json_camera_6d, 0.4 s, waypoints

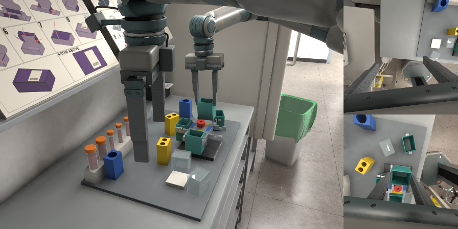R 127 -57 998, 10 90 42, 91 9 -40, 57. L -37 34 498, 3 89 45, 16 -45 88, 128. Base. Camera 1484, -2 -89 -45
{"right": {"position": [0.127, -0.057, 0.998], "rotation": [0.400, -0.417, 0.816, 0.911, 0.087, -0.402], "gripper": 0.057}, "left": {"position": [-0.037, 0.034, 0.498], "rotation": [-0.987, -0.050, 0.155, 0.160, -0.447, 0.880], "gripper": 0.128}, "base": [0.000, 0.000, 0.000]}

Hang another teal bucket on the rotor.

{"right": {"position": [0.124, -0.050, 1.001], "rotation": [0.400, -0.418, 0.816, 0.911, 0.087, -0.402], "gripper": 0.049}, "left": {"position": [-0.037, 0.034, 0.498], "rotation": [-0.987, -0.050, 0.154, 0.160, -0.448, 0.879], "gripper": 0.128}, "base": [0.000, 0.000, 0.001]}
